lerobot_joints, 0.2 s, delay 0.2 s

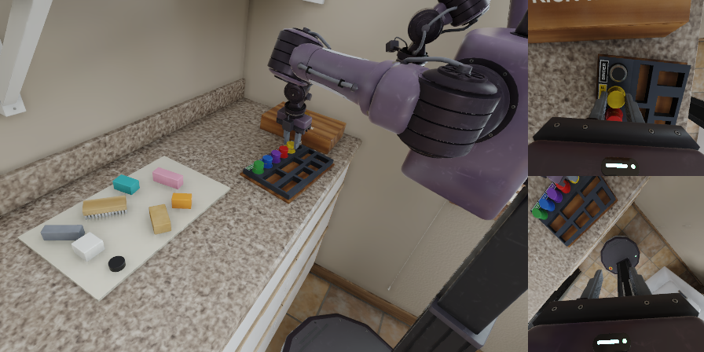R joints 151 31 -110 143 -54 41 -131, 267 -81 291, 0 0 -100, -39 -92 0, 48. L joints 89 -1 -110 60 -62 11 75, 552 -66 58, 4 -17 -98, -98 -19 0, 31. Torso joints 866. Base. Camera -37 670 577, 56 -59 -59, -65 -75 13
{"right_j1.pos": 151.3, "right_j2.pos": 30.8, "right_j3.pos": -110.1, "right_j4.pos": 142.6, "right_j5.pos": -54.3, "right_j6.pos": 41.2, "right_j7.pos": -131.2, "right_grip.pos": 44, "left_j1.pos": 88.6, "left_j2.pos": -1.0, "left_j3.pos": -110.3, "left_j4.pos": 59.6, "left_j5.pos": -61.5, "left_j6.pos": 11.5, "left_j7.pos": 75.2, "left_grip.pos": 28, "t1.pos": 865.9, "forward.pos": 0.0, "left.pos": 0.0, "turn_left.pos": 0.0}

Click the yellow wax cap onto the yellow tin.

{"right_j1.pos": 151.1, "right_j2.pos": 30.8, "right_j3.pos": -110.6, "right_j4.pos": 142.1, "right_j5.pos": -54.4, "right_j6.pos": 41.1, "right_j7.pos": -131.8, "right_grip.pos": 44, "left_j1.pos": 87.6, "left_j2.pos": -2.1, "left_j3.pos": -111.3, "left_j4.pos": 57.5, "left_j5.pos": -61.0, "left_j6.pos": 11.9, "left_j7.pos": 74.0, "left_grip.pos": 0, "t1.pos": 865.2, "forward.pos": 0.0, "left.pos": 0.0, "turn_left.pos": 0.0}
